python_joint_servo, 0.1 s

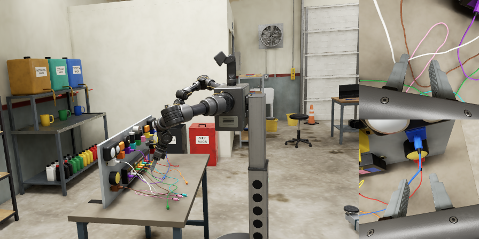R joints 109 40 -122 106 -47 -20 -37, 638 -272 1098, 57 8 -82, 16 -99 1, 33. L joints 88 65 -111 124 -62 -37 -22, 462 419 983, 41 11 -91, 26 -97 0, 33. Torso joints 857. Base. Camera -304 2064 1584, 33 -93 -17, -95 -32 -5
right.servo_j([1.895, 0.697, -2.123, 1.853, -0.825, -0.354, -0.652])
right.gripper.move(0.033)
left.servo_j([1.537, 1.143, -1.933, 2.165, -1.084, -0.638, -0.393])
left.gripper.move(0.033)
torso.move(0.857)
base.move(0.000, 0.000, 0.000)

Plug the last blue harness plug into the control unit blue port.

right.servo_j([1.917, 0.640, -2.120, 1.949, -0.917, -0.236, -0.644])
left.servo_j([1.534, 1.146, -1.932, 2.158, -1.076, -0.634, -0.405])
base.move(0.000, 0.000, 0.001)
